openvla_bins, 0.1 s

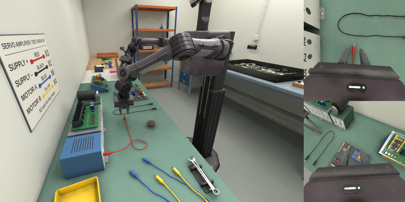R -253 -256 1198, -41 90 -16, -79 -27 55, 32. L -172 67 915, -11 67 73, 96 -11 25, 32. Base. Camera 505, 0 -91 -43

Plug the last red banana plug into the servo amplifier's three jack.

128 128 128 128 128 128 75 128 130 129 128 128 128 75 128 128 128
